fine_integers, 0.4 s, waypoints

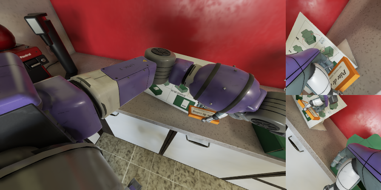R 401 -315 1043, 17 -9 -98, 80 59 9, 50, tips 15 14 125, 21 79 126, 4 79 125, -13 80 121. L 474 8 1018, -12 32 -94, -93 -36 0, 53, tips 15 -13 124, 21 -81 126, 4 -81 125, -13 -76 122. Base. Head 42 46. Camera 112 55 1385, 52 46 -72, 67 -74 0
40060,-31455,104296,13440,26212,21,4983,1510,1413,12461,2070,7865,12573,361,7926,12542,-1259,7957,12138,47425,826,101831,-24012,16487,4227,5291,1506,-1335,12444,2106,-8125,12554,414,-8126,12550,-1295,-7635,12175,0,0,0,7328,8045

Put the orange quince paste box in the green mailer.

40090,-31522,104248,13446,26220,27,5021,1521,1387,12462,2067,7884,12575,364,7932,12538,-1257,7975,12141,47453,812,101823,-24004,16490,4236,3882,1465,-3170,12153,2122,-7276,12473,433,-7288,12434,-1289,-7443,12152,809,-2027,0,7323,8044
